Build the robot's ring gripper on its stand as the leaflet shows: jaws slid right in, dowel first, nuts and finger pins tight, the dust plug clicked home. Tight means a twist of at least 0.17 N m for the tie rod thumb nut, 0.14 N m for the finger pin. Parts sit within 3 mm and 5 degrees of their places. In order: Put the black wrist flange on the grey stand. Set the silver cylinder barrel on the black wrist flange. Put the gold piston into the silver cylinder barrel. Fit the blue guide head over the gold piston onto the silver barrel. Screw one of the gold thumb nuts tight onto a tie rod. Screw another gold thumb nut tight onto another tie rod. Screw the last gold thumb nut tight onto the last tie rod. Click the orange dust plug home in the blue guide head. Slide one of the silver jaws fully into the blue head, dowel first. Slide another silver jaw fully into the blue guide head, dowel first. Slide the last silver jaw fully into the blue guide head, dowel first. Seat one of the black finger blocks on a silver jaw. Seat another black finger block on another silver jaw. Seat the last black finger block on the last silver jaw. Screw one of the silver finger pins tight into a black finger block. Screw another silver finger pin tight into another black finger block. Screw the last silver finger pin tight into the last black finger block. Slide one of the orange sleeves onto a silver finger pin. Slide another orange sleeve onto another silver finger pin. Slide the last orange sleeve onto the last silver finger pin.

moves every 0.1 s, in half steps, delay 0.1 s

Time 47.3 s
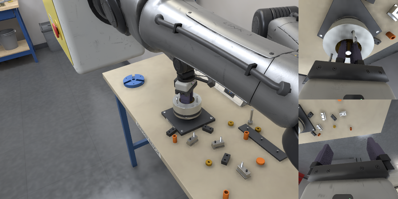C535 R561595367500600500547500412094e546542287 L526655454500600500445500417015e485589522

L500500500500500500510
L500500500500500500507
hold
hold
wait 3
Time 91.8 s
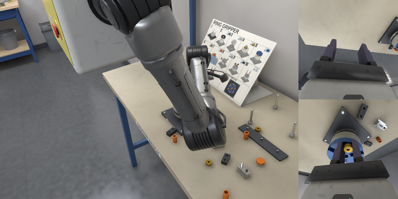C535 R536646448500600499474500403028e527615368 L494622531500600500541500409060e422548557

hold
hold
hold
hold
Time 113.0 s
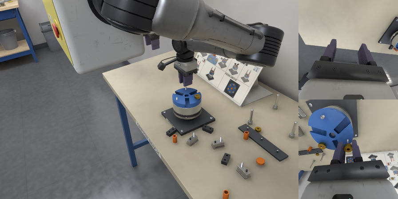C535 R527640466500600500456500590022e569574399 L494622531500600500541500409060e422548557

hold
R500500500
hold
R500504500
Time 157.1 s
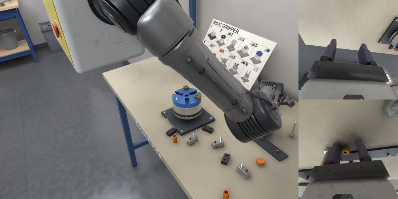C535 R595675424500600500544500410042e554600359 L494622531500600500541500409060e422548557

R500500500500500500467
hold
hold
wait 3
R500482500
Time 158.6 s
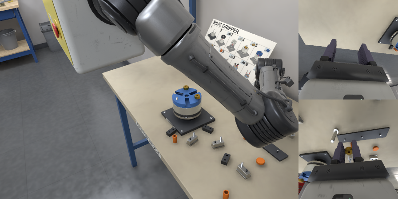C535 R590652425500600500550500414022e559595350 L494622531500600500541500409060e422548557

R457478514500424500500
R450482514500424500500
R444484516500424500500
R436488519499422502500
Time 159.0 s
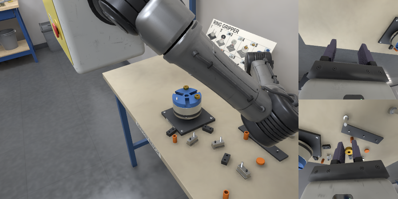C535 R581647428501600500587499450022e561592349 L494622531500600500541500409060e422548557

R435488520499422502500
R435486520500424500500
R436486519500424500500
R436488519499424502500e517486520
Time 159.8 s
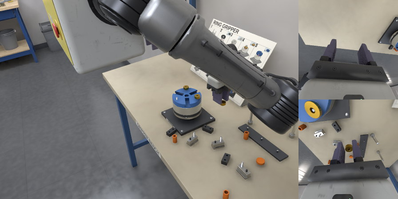C535 R554642436500600500582500557020e566588355 L495622531500600500541500409060e422548557

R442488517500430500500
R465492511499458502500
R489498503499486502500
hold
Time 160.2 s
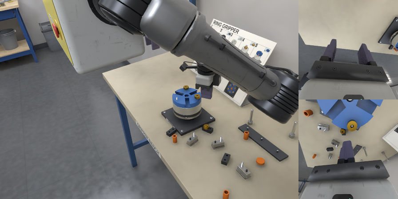C535 R543639439500600500549500587000e568586361 L494622531500600500541500409060e422548557

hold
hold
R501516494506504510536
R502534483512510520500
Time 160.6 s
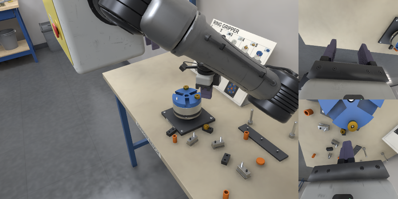C535 R543640439500600500548500588000e568586361 L494622531500600500541500409060e422548557

R504558471520518531500
R506570467527522539500
R505572469529522540500
R505562473525518534500
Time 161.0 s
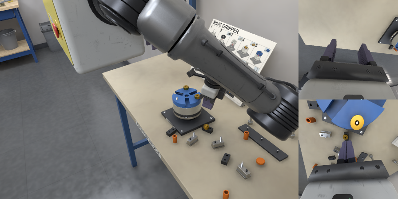C535 R544650434481597514557500582005e563589348 L494622531500600500541500409060e422548557

R504550484515510519500
R503536495
R500520500502502501500
hold
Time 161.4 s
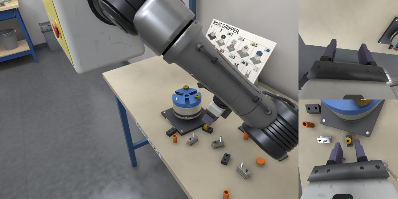C535 R545661430467591527564500577036e559592341 L494622531500600500541500409060e422548557

hold
hold
R502512501
R502526501
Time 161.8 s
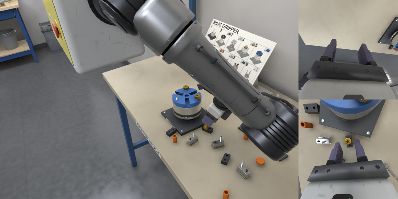C535 R545662430468591527564500577036e558592341 L494622531500600500541500409060e422548557

R499532502
R499528502
R500526500
R501524498
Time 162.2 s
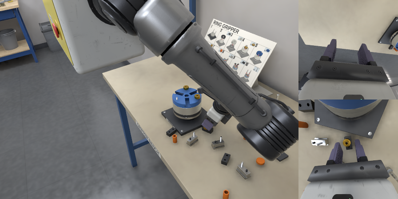C535 R545667431467591527564500577036e557594342 L494622531500600500541500409060e422548557

R500524500
R500520500
R500512500
hold
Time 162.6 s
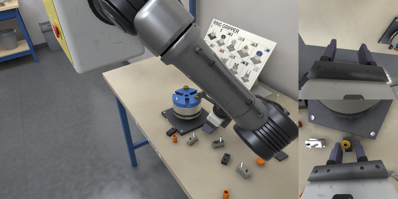C535 R545672431467591527564500577036e555596344 L494622531500600500541500409060e422548557

R500500500
R500500500500500500464
hold
hold
hold
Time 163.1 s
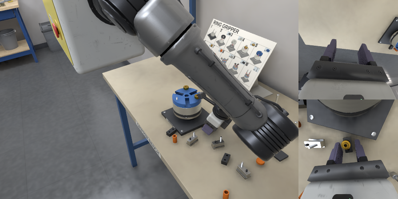C535 R545673430467591527564500577031e555596344 L494622531500600500541500409060e422548557

hold
hold
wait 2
R500490500
R500480500
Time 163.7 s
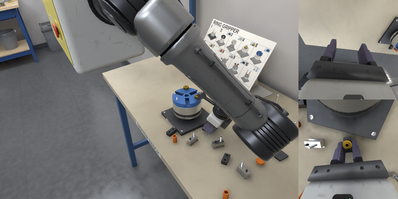C535 R545673430467591527564500577022e555596344 L494622531500600500541500409060e422548557

R500472500
R500472500
R500476500
R500480500
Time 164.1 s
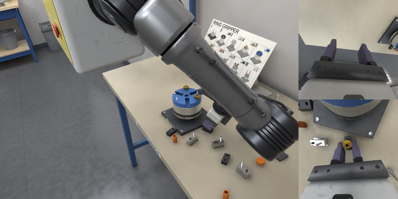C535 R545667431468591527564500577022e557595342 L494622531500600500541500409060e422548557

hold
R500496500
hold
hold
R499486497
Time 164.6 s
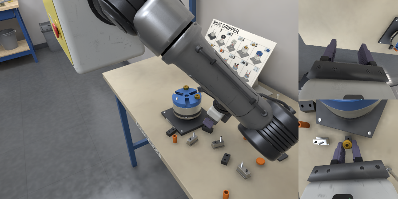C535 R545665430467591527564500577022e557594342 L494622531500600500541500409060e422548557

R497476492497500496500
R493482478488498485500
R489498465475498474500
R486508454470500466500
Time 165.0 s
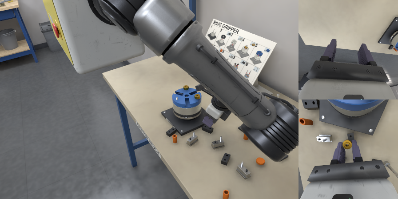C535 R544662427474594522564500577022e558592340 L495622531500600500541500409060e422548557

R486510450469500464500
R485508447469500461500
R485506447469500461500
R486506450468500463500
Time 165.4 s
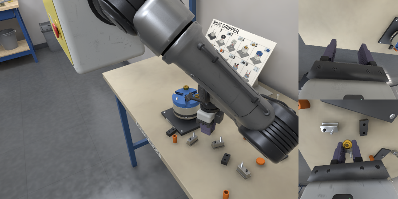C535 R541664417500600500564500577022e557593340 L494622531500600500541500409060e422548557

R487506448468500463500
R484504449468500463500
R483504446468500463500
R483504446468500463500
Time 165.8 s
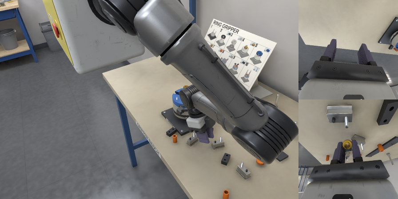C535 R538665406526594478564500577022e554597343 L494622531500600500541500409060e422548557

R484504449469500464500
R486502459475500471500
R489500469479500475500
R490502477482500482500e512500538
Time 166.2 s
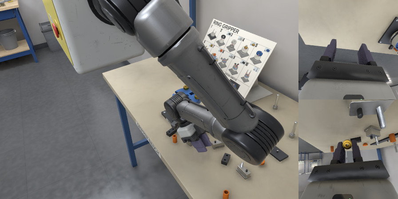C535 R535665397547579461564500577022e550601346 L494622531500600500541500409060e422548557

R485502476484500483500e554472587
R491500470480500478500e572452630
R494498463475500474500e553452645
R491500461475502474500e520468635
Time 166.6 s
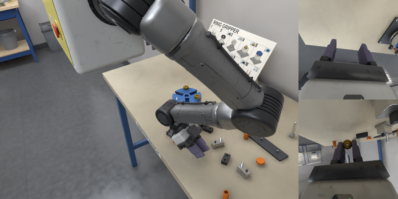C535 R533666391559565452563500577022e558597361 L495622531500600500541500409060e422548557

R488502462476502472500e494484619
R492508471479502475500e480498589
R495516484e479506545
R496520491
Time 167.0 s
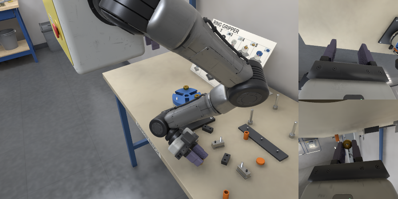C535 R531667384569546444563500577022e558593385 L494622531500600500541500409060e422548557

hold
hold
hold
hold
R500504500
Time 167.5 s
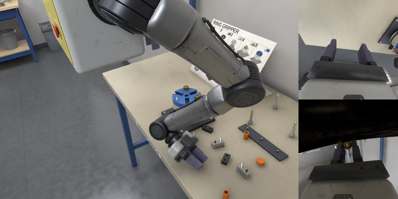C535 R531669384568546443564500577022e556594387 L494622531500600500541500409060e422548557

R500508500499500497500
R500510500
R498508499499500497500
R500508500
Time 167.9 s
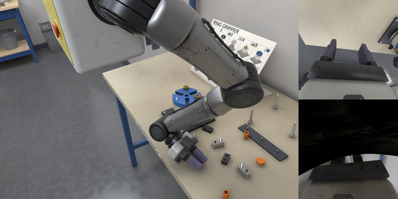C535 R531670383569545443564500577022e555595387 L494622531500600500541500409060e422548557

R500508500
R500506500
R500500500
hold
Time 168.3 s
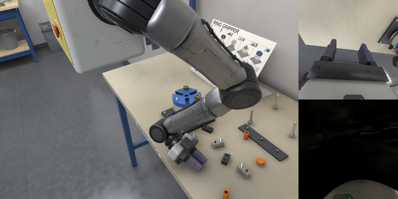C535 R531671383569544443564500577022e554596387 L494622531500600500541500409060e422548557

hold
hold
hold
hold
R500500500500500500519
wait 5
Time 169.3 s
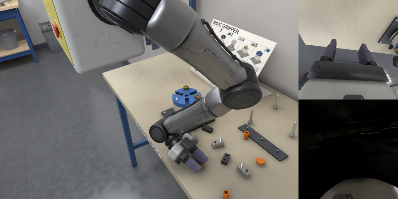C535 R531671383569544443564500577038e555596387 L494622531500600500541500409060e422548557

hold
hold
R501482498
R501468498503502504496
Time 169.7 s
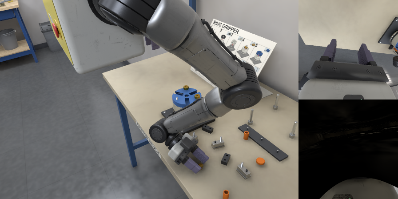C535 R531671383569544443564500577041e555596387 L494622531500600500541500409060e422548557

R504472497517502523500
R505484496534502543500
R503490495545502553500e571442411
R502494496547502556500e560448364
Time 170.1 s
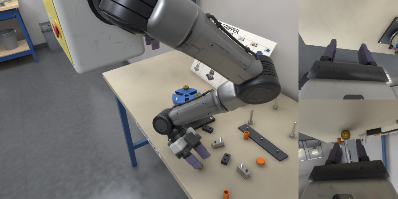C535 R531666383557566451565500576037e563589382 L494622531500600500541500409060e422548557

R499494497549502557500e541452332
R501492498551500558500e519450316
R500488500551500558500e497450316
R500488500549500557500e480448327
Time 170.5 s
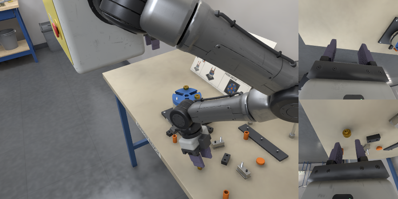C535 R531664383523595479566501575037e572578351 L494622531500600500541500409060e422548557

R498490499549502557500e479442363
R499492502549502553500
R504504502535502536500
R504514497518500518500
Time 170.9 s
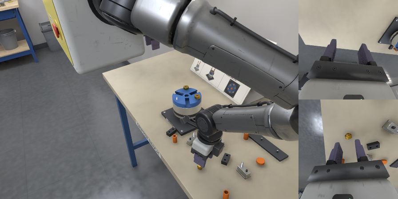C535 R531662383485598512566500575037e569567323 L495622531500600500541500409060e422548557

R501514498507500508500
hold
R501502498
hold
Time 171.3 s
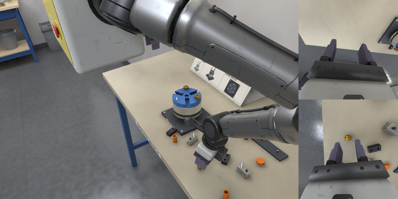C535 R531664383480596517566500575037e569565320 L494622531500600500541500409060e422548557

hold
hold
R499514502500496500500
R499526502501492498500
R499530502501492498500
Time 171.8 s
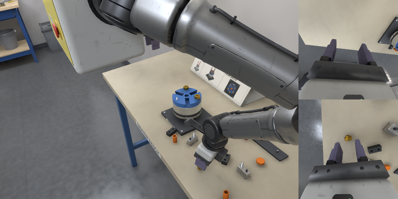C535 R531666383480597517565500576037e569566321 L495622531500600500541500409060e422548557

R500526500
R500524500498498499500
R500522500
R499522502
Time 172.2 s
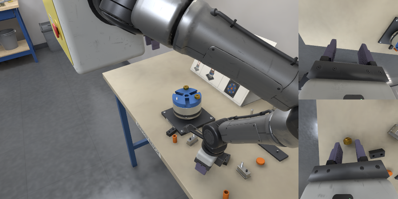C535 R531672383480597516562500578037e569569324 L495622531500600500541500409060e422548557

R500520500
R500512500
hold
hold
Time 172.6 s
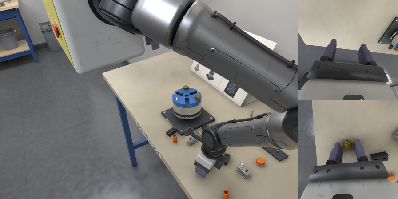C535 R531675383480597516562500578037e568572326 L494622531500600500541500409060e422548557

R500500500500500500463
hold
hold
hold
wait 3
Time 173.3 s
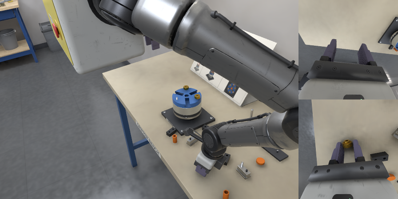C535 R531675383480597516562500578023e568572326 L494622531500600500541500409060e422548557

hold
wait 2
R500478500
R500460500498500499500
R501458498490500488500
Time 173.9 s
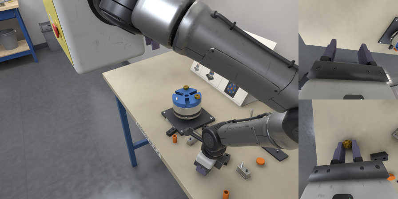C535 R531673383480597516562500578021e568571325 L494622531500600500541500409060e422548557

R500470500481500476500
R499484502469502464500
R501496503461502453500e499550563
R502502501458502446500
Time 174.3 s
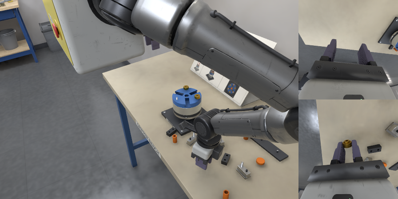C535 R531667383495600503563501578021e568572326 L494622531500600500541500409060e422548557

R500502500456502446500
R500500500456504446500
R499498502455502447500e471566598
R499496502455502447500
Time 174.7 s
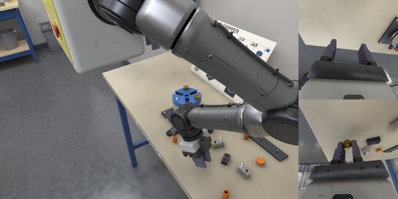C535 R531667383532591473564500577021e566585343 L494622531500600500541500409060e422548557

R496496503454502449500e462556598
R493498501459502454500e483524640
R496496503465502459500e494494675
R504498505471502465500e487486658
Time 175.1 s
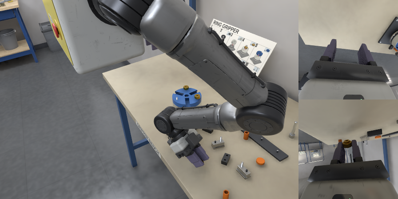C535 R530666382559563449565501576021e560595365 L494622531500600500541500409060e422548557

R504512502482502479500
R498522499491502491500e480510535
R499516497e487506511
hold
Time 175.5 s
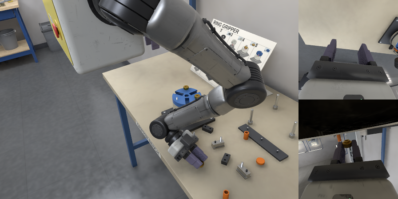C535 R530668383567544441566500575021e556594386 L494622531500600500541500409060e422548557

hold
hold
R500502500
R500506500
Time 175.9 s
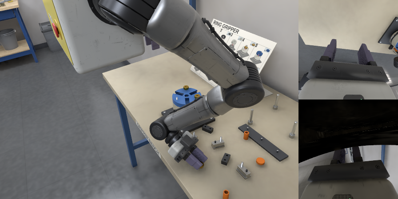C535 R531669383567544441566500575021e556595387 L494622531500600500541500409060e422548557

R498510499
R499510497502500501500
R500508500
R500506500
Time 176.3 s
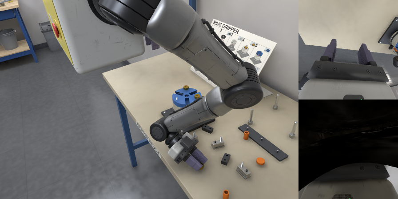C535 R530671383567544441566500575021e555595387 L494622531500600500541500409060e422548557

R500506500
hold
hold
R500500500
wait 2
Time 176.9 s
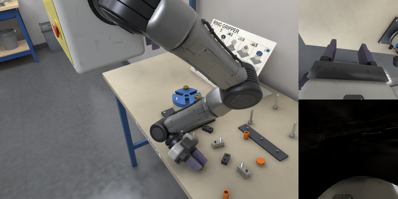C535 R530671383567545441566499575021e555596387 L494622531500600500541500409060e422548557

hold
hold
hold
R500500500500500500519
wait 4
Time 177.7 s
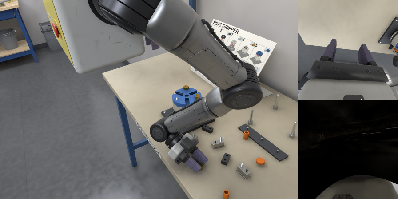C535 R530671383567545441566499575035e555596387 L494622531500600500541500409060e422548557

hold
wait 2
R500494500510500512500
R500488500521500525497
R501488498535500541500e561454448
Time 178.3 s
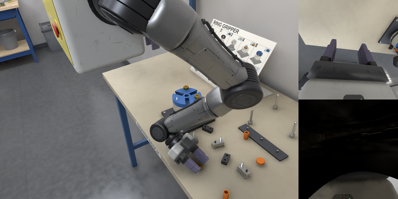C535 R530671383566548442566500575040e556595386 L494622531500600500541500409060e422548557

R497496501545500553500e561456396
R495500502551500558500e549462345
R495500502551500558500e527466318
R495498504551500558500e506464316
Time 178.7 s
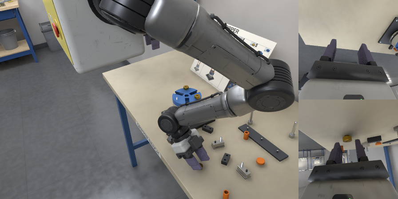C535 R530670384543581461566500575037e568586367 L495622531500600500541500409060e422548557

R497496505550500555500e491458331
R498494504542500545500
R498494504533500533500
R497498505518500518500
